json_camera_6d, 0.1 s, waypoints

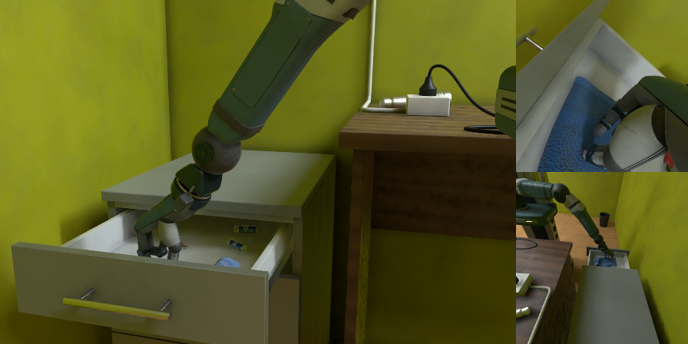R -163 166 798, 4 98 20, -90 -5 43, 5, tips 15 32 124, 16 61 125, 6 44 74. Camera 361, 0 -98 -22
{"arm": {"position": [-0.163, 0.166, 0.798], "rotation": [-0.435, 0.194, -0.879, -0.899, -0.047, 0.434], "gripper": 0.005, "thumb": [0.015, 0.032, 0.124], "index": [0.016, 0.061, 0.125], "middle": [0.006, 0.044, 0.074]}}

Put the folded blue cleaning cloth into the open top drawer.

{"arm": {"position": [-0.162, 0.174, 0.800], "rotation": [-0.436, 0.198, -0.878, -0.899, -0.048, 0.436], "gripper": 0.005, "thumb": [0.015, 0.032, 0.124], "index": [0.016, 0.061, 0.125], "middle": [0.006, 0.044, 0.075]}}
